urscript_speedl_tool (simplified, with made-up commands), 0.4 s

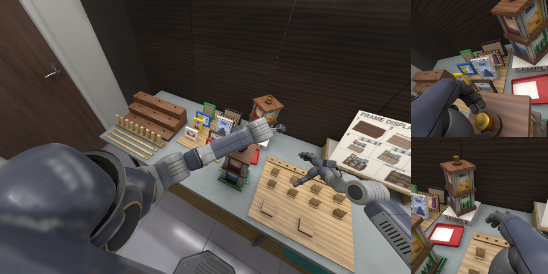R 377 587 338, -51 81 28, 49 0 87, 96, tips 15 -31 112, 21 124 112, 4 125 113, -13 125 109, -29 120 90. L 166 571 462, 2 100 0, 17 0 -99, 36, tips 15 -22 124, 24 -73 125, 6 -72 125, -10 -41 66, -21 -39 60. Base. Head 30 48. Camera 874, 0 75 66, 100 0 0

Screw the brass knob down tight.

right: speedl(in_tool([-0.002, 0.000, -0.001, 0.00, 0.00, 0.00]), a=5)
right: rq_move(0)
right: set_thumb([0.000, 0.000, 0.000])
right: set_index([0.000, 0.000, 0.000])
right: set_middle([0.000, 0.000, 0.000])
right: set_ring([0.000, 0.000, 0.000])
right: set_little([0.000, 0.000, 0.000])
left: speedl(in_tool([0.001, 0.004, -0.002, 0.01, -0.01, -1.35]), a=5)
left: rq_move(233)
left: set_thumb([0.004, -0.063, -0.019])
left: set_index([-0.004, 0.030, -0.007])
left: set_middle([-0.001, 0.027, -0.010])
left: set_ring([0.000, 0.000, -0.006])
left: set_little([0.001, 0.000, -0.003])
set_base([0.000, 0.000, 0.000])
set_head([0.00, 0.00])
